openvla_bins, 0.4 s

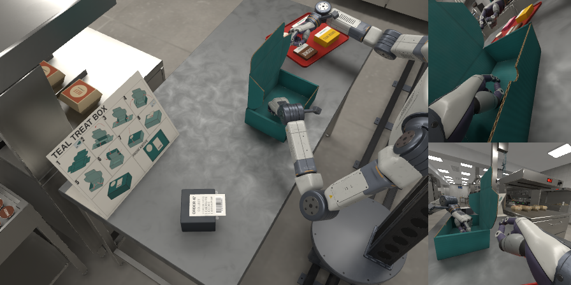R 350 -386 1596, -19 97 11, -86 -11 -50, 0, tips 33 78 95, 28 110 121, 5 40 64, -10 38 58, -22 37 54. L 264 -104 1515, -2 45 89, 14 89 -44, 0, tips 33 -78 94, 29 -111 121, 6 -40 64, -10 -37 59, -22 -38 54. Base. Camera 2010, 0 -58 -81

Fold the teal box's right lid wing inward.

119 147 112 127 127 128 0 128 128 128 128 128 128 128 128 128 128 128 128 128 128 128 128 128 128 128 128 128 0 128 128 128 128 129 128 128 128 128 128 128 128 128 128 128 128 128 128
